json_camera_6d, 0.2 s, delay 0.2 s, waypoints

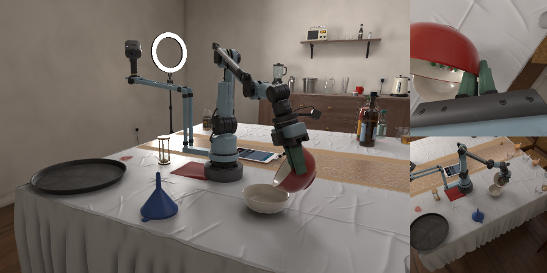R 253 89 779, 27 96 1, 27 -6 -96, 10. Camera 427, 0 -97 -23
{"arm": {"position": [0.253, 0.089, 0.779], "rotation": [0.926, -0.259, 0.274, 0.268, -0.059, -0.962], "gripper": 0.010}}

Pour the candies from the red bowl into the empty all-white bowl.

{"arm": {"position": [0.223, 0.085, 0.786], "rotation": [0.834, -0.501, 0.232, 0.156, -0.189, -0.969], "gripper": 0.000}}
